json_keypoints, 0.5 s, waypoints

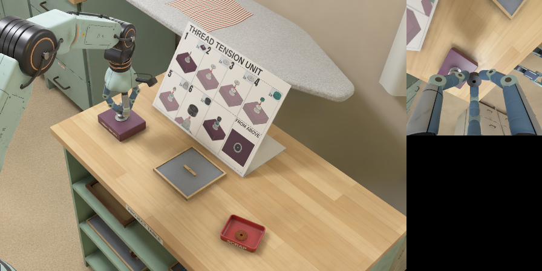R 541 93 129, 1 -1 -100, -100 8 -1, 22, tips 0 -18 146, 16 9 146, -17 10 146. Camera -287 -783 1136, 60 42 -68, 61 -79 5
{"arm": {"points": [539.9, 93.5, 248.6, 561.4, 90.9, 128.7, 519.9, 94.3, 128.5], "thumb": [0.0, -18.3, 145.8], "index": [16.1, 8.8, 145.8], "middle": [-17.1, 10.0, 145.9]}}

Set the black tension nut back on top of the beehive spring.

{"arm": {"points": [580.9, 148.1, 241.5, 595.2, 147.9, 121.6, 568.1, 148.3, 121.4], "thumb": [0.0, -11.0, 142.6], "index": [6.9, 3.7, 140.8], "middle": [-6.5, 4.5, 140.6]}}
